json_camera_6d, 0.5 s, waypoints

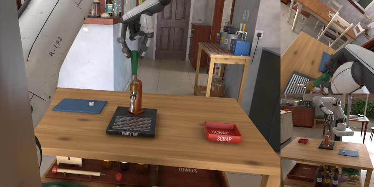R -16 -146 840, -2 94 35, -95 -13 27, 20, tips 23 47 176, 34 89 177, 9 88 178, -14 61 79, -31 59 72. Camera 443, 3 -94 -34
{"arm": {"position": [-0.016, -0.146, 0.840], "rotation": [-0.296, 0.330, -0.897, -0.955, -0.125, 0.269], "gripper": 0.020, "thumb": [0.023, 0.047, 0.176], "index": [0.034, 0.089, 0.177], "middle": [0.009, 0.088, 0.178], "ring": [-0.014, 0.061, 0.079], "little": [-0.031, 0.059, 0.072]}}

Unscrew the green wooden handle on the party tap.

{"arm": {"position": [-0.017, -0.145, 0.840], "rotation": [-0.122, 0.329, -0.936, -0.992, -0.067, 0.106], "gripper": 0.025, "thumb": [0.023, 0.044, 0.176], "index": [0.034, 0.092, 0.177], "middle": [0.009, 0.091, 0.178], "ring": [-0.015, 0.061, 0.079], "little": [-0.031, 0.059, 0.072]}}
